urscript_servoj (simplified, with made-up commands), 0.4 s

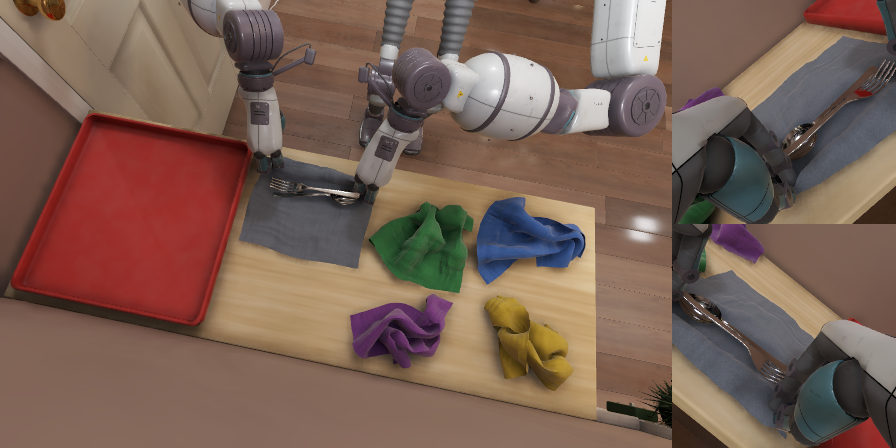R joints 39 62 -17 126 41 -68 36, 627 -340 24, 5 0 -100, 99 11 5, 0, tips 21 53 152, 32 64 155, 6 60 152. L joints 84 20 -71 113 26 -90 63, 650 -129 19, 0 0 -100, -97 25 0, 0, tips 21 -51 151, 30 -68 154, 6 -65 152. Torso joints 400. Base. Camera 980 -177 765, -29 -1 -96, -14 99 3
right: servoj([0.6727, 1.0796, -0.2897, 2.2013, 0.7128, -1.1859, 0.6266])
right: rq_move(255)
right: set_thumb([0.021, 0.053, 0.152])
right: set_index([0.032, 0.064, 0.155])
right: set_middle([0.006, 0.060, 0.152])
left: servoj([1.4610, 0.3472, -1.2422, 1.9665, 0.4499, -1.5781, 1.1063])
left: rq_move(255)
left: set_thumb([0.021, -0.051, 0.151])
left: set_index([0.030, -0.068, 0.154])
left: set_middle([0.006, -0.065, 0.152])
set_torso([0.400])
set_base([0.000, 0.000, 0.0000])

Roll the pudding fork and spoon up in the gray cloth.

right: servoj([0.6920, 1.0799, -0.2889, 2.1993, 0.7291, -1.2079, 0.6289])
right: rq_move(239)
right: set_thumb([0.021, 0.042, 0.153])
right: set_index([0.030, 0.074, 0.154])
right: set_middle([0.006, 0.074, 0.154])
left: servoj([1.4598, 0.3466, -1.2441, 1.9628, 0.4501, -1.5765, 1.1050])
left: set_thumb([0.024, -0.071, 0.143])
left: set_index([0.029, -0.053, 0.148])
left: set_middle([0.006, -0.062, 0.151])
